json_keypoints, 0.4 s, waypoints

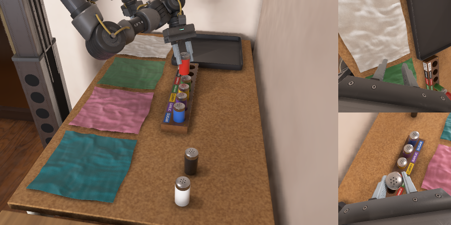R 538 -213 162, 24 -45 -86, -88 -47 0, 39. L 337 161 134, 34 -5 -94, 74 -61 30, 40. Base. Camera 503 -1211 677, -2 80 -61, 100 3 0
{"right": {"points": [509.5, -159.2, 265.8, 563.7, -199.0, 162.2, 511.9, -226.9, 162.5]}, "left": {"points": [296.1, 167.2, 246.6, 358.8, 143.3, 142.7, 314.6, 179.7, 125.0]}, "base": [0.0, 0.0, 0.000]}

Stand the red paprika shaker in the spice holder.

{"right": {"points": [524.0, -107.3, 226.7, 575.6, -147.8, 122.7, 527.8, -172.9, 122.8]}, "left": {"points": [295.7, 166.8, 246.7, 358.6, 142.8, 143.0, 314.8, 179.7, 125.2]}}
